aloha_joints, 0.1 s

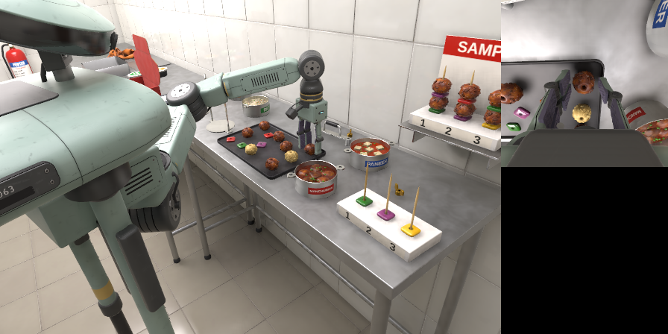R joints -39 105 79 91 75 100 143, 748 -81 35, 0 0 -100, -32 -95 0, 48. Torso joints 589. Base. Camera -48 -569 536, 62 59 -52, 64 -76 -10
[-0.673, 1.833, 1.379, 1.586, 1.303, 1.752, 2.505, 0.40, 0.589, 0.000, 0.000, 0.000]

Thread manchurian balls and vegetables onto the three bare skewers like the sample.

[-0.674, 1.830, 1.381, 1.588, 1.306, 1.749, 2.508, 0.40, 0.589, 0.000, 0.000, 0.000]
